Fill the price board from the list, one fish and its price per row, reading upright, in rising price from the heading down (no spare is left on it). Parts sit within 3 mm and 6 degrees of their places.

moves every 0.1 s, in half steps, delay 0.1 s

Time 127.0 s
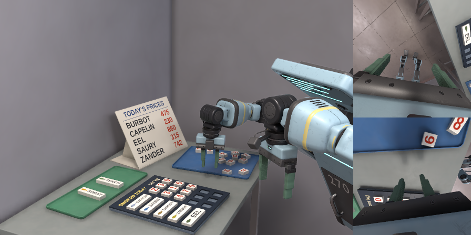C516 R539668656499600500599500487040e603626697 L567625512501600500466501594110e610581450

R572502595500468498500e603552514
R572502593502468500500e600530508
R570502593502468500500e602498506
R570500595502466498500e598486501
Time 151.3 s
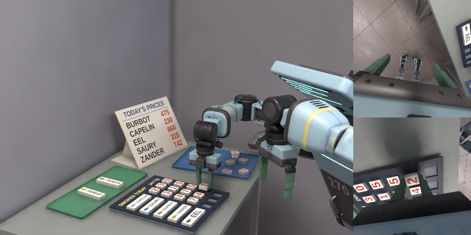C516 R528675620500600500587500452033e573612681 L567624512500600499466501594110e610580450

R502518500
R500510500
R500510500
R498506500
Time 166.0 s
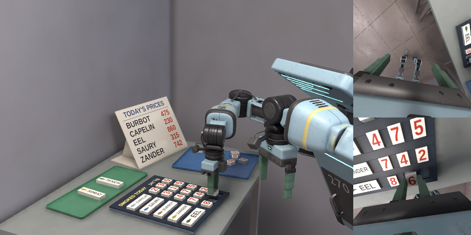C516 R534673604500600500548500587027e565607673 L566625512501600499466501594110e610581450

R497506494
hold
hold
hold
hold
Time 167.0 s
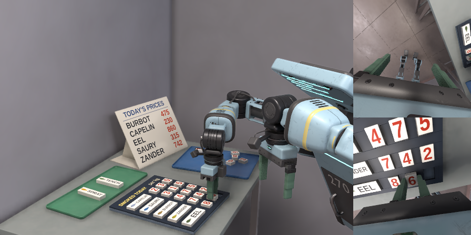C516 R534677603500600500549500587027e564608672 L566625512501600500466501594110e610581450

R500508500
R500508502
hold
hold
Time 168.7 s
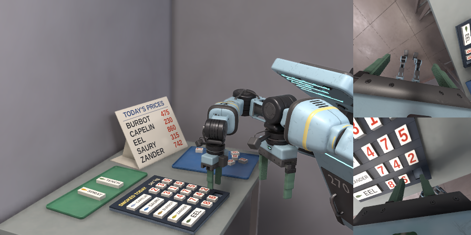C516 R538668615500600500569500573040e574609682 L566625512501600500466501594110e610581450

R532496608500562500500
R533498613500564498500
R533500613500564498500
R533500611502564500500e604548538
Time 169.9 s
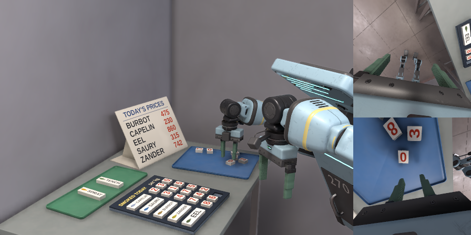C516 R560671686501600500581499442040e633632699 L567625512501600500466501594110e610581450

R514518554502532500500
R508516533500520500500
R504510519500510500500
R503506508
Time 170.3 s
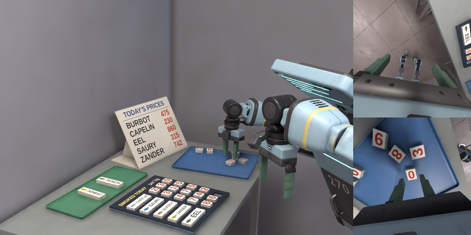C516 R562674694500600500571499429040e637633698 L566625512500600500466501594110e610581450

hold
hold
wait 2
R500512498
R502524498
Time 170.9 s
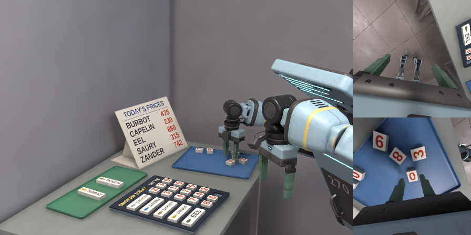C516 R563674694501600500570500429040e637633698 L566625512501600500466501594110e610581450

R502526500
R502522500
R500514500
R500508500
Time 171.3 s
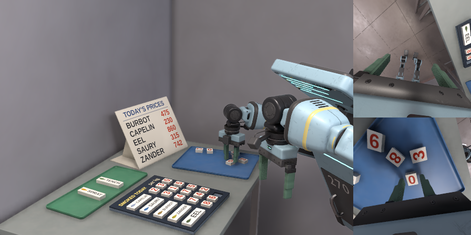C516 R563680694501600500570500429040e638634698 L566625512501600500466501594110e610581450

R500504500
hold
R500500500500500500481
hold
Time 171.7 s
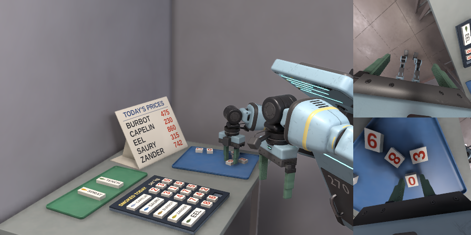C516 R563680694501600500570500429040e638634698 L566625512501600500466501594110e610581450

hold
hold
hold
hold
R500482500
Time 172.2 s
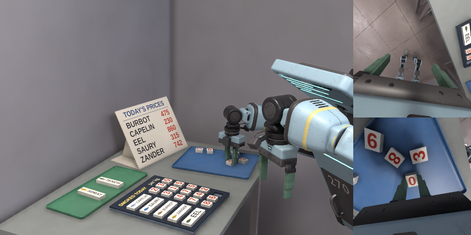C516 R563680694501600500570500429027e638634698 L566625512501600500466501594110e610581450

R498464498500498500500
R496454483500490500500
R490454465500478500500
R483466442500462500500
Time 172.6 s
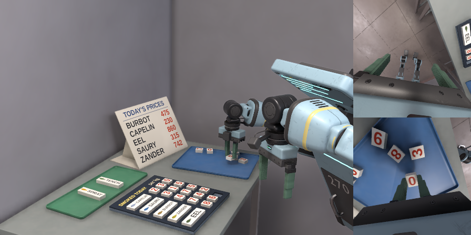C516 R562671690500600500576500435027e636633698 L567625512501600499466501594110e610581450

R477478421500446500500
R473488402500434500500e449480506
R468494390500428500500e439474507
R469498386498426500500
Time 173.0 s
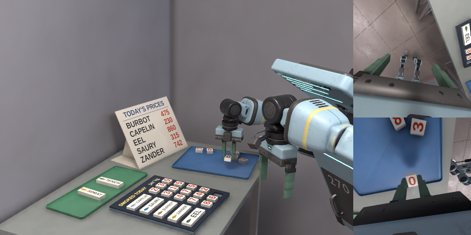C516 R556668670500600501597500477027e624629699 L567625512500600499466501594110e610581450

R469500386498426500500
R469500386498426500500
R467500385500426500500
R467502385498426502500
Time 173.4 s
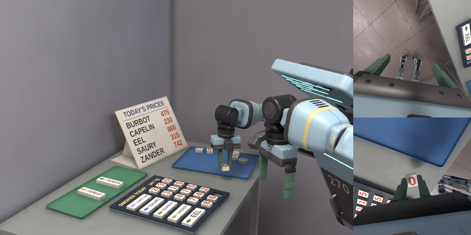C516 R549668645500600501594499533027e603622697 L567625512501600499466501594110e610581450

R469506388498426502500
R472512396498432500500
R474518408500440500500
R478520427500452502500
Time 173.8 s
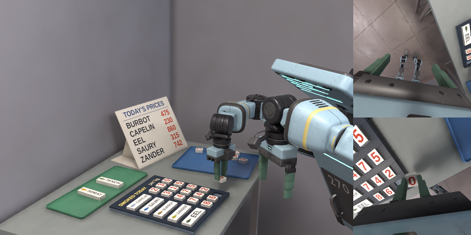C516 R542671622500600500565500576027e582614688 L566625512501600499466501594110e610581450

R484518446498464502500
R490512467498478500500
R494508483500488500500
R497504492
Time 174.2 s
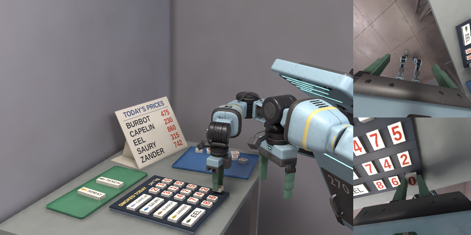C516 R540674614500600500549500587027e574611682 L566625512501600499466501594110e610581450

hold
hold
hold
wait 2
R500510500500498500500
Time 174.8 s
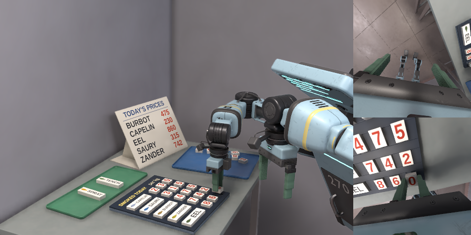C516 R540674614500600500549500587027e574611682 L566625512501600500466501594110e610581450

R502518500
R500518500
R500514500
R500510500
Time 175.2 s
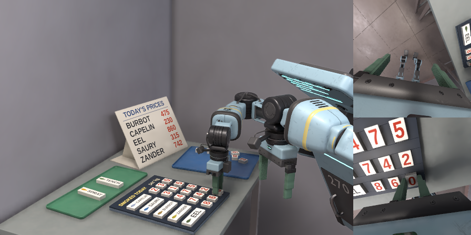C516 R540677614500600500548500588027e573612682 L566625512501600500466501594110e610581450

R500510500
hold
R500502500
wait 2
R500500500500500500510
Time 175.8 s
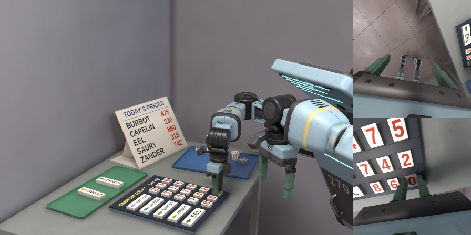C516 R540678613500600500548500588027e573612681 L567625512501600500466501594110e610581450

R500500500500500500507
hold
R500500500
hold
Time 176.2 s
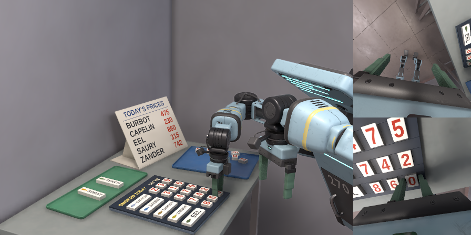C516 R540678614500600500548500588034e573612681 L566625512501600500466501594110e610581450

hold
R500484500
R500464500
R500446500500510500500e504494504
R500436500500524500540e504492502
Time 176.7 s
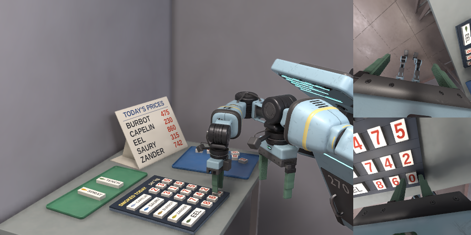C516 R540671613500600500551500586034e574611682 L566625512501600500466501594110e610581450

R500428500500542500540e502486500
R500426500500556498540
R500432500500568498540
R500440500500574500540
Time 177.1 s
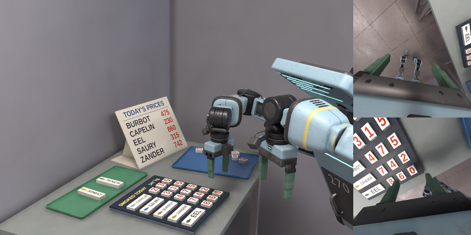C516 R540656614500600500581500559082e574607682 L567625512501600499466501594110e610581450

R500450500500572500528
R500458500500564500500
R500462500500552500500
R500464500500540500500
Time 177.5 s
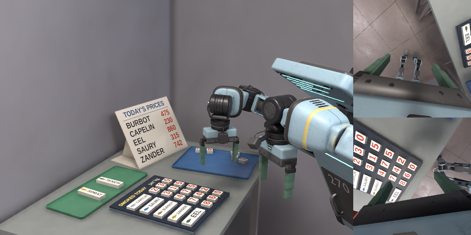C516 R540646614499600500599501515110e574603681 L566625512501600500466501594110e610581450

R500474500500524500500
R500486500500512500500
R500494500500506498500
hold
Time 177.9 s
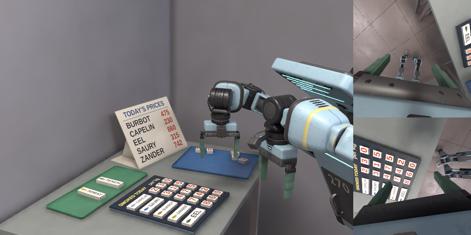C516 R540642614500600500600500502110e574601680 L567625512501600500466501594110e610581450

hold
hold
hold
hold
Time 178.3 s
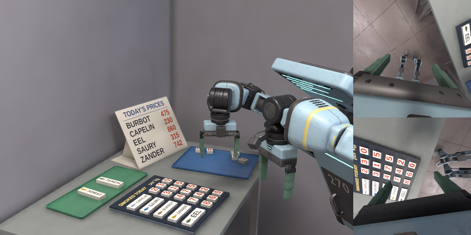C516 R540642614500600500600500502110e574601680 L567625512501600500466501594110e610581450

hold
hold
hold
hold
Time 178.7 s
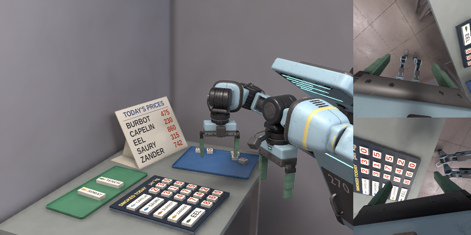C516 R540642614500600500600500502110e574601680 L566625512501600500466501594110e610581450

done
